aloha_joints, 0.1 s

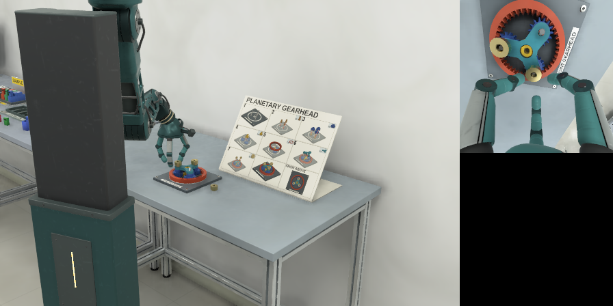R joints -19 18 82 -34 -78 -121, 514 89 69, 0 0 -100, -77 63 0, 45, tips 0 -32 152, 27 15 153, -26 15 153. Torso joints 822. Base. Camera -1075 -761 745, 88 34 -34, 37 -93 1
[-0.338, 0.312, 1.424, -0.596, -1.366, -2.103, 0.31, 0.000, -0.032, 0.152, 0.027, 0.015, 0.153, -0.026, 0.015, 0.153, 0.822, 0.000, 0.000, 0.000]

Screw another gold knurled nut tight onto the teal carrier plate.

[-0.314, 0.293, 1.449, -0.563, -1.320, -2.186, 0.26, 0.000, -0.027, 0.152, 0.022, 0.012, 0.153, -0.021, 0.012, 0.153, 0.822, 0.000, 0.000, 0.000]
